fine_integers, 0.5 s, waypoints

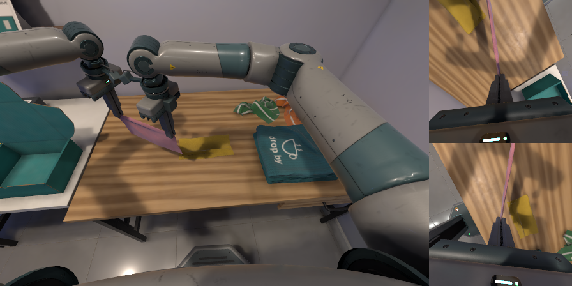R 523 131 1040, 0 0 -100, 89 -46 0, 3. L 632 340 1042, 6 12 -99, -89 45 0, 3. Base. Head -3 52. Camera 132 -1 1480, 61 -3 -79, -5 -100 0
52309,13123,104005,26836,16306,42,267,63176,34031,104221,-15806,25753,1082,269,0,0,0,-500,9061

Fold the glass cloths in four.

50071,8484,102958,25908,17743,71,521,58668,30476,103223,-17223,24895,1149,534,18,-13,4,-492,9054
